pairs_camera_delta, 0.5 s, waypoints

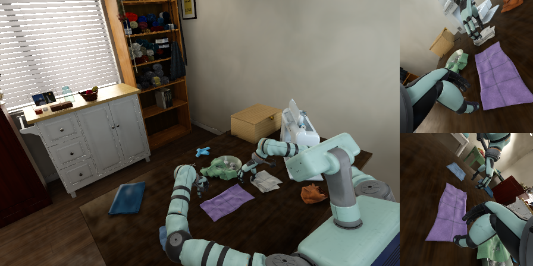R 239 236 1104, 9 88 46, -99 12 -4, 36, tips 13 15 104, 18 64 106, 3 64 105. L 15 284 1053, 9 88 47, -51 45 -74, 36, tips 13 -15 105, 18 -64 106, 4 -64 105. Base. Camera 845, -8 -88 -47

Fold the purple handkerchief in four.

R: position x=-78 y=+84 z=-36 rotation rx=-2.2 ry=-23.5 rz=-12.1 grip=+2 thumb thumb_x=+0 thumb_y=-1 thumb_z=+0 index index_x=+0 index_y=+1 index_z=+0 middle middle_x=+0 middle_y=+1 middle_z=+0 | L: position x=+92 y=+11 z=+69 rotation rx=+2.1 ry=+21.5 rz=+11.9 grip=+2 thumb thumb_x=+0 thumb_y=+1 thumb_z=+0 index index_x=+0 index_y=-1 index_z=+0 middle middle_x=+0 middle_y=-1 middle_z=+0 | base forward=+0 left=+0 turn_left=+0.0
